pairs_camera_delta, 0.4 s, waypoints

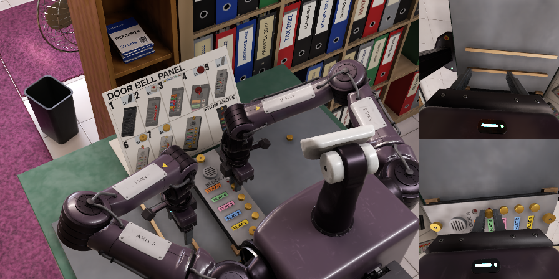R 76 131 1673, 0 64 77, 50 67 -55, 18. L -79 236 1523, 0 64 77, -51 -66 55, 80. Base. Camera 1441, 0 -64 -77

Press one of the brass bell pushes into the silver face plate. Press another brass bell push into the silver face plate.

R: position x=+0 y=+4 z=+8 rotation rx=-0.1 ry=-0.1 rz=+0.1 grip=-18 | L: position x=+0 y=+0 z=+0 rotation rx=+0.1 ry=+0.2 rz=+0.0 | base forward=-1 left=+1 turn_left=+0.0
